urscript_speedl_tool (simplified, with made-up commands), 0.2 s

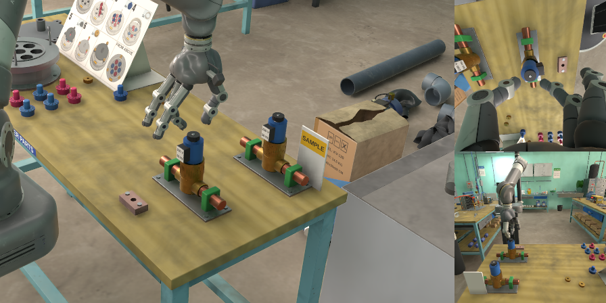R -27 717 1306, 0 100 0, -87 0 -49, 38, tips 0 -31 175, 30 103 172, 0 30 178, -30 103 172. Camera 932, 4 52 85, 100 -7 0

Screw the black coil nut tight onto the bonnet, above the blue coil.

speedl(in_tool([0.000, 0.000, -0.152, 0.00, 0.00, 0.00]), a=5)
rq_move(179)
set_thumb([0.000, 0.000, 0.000])
set_index([0.000, 0.041, -0.027])
set_middle([0.000, 0.000, 0.000])
set_ring([0.000, 0.035, -0.026])
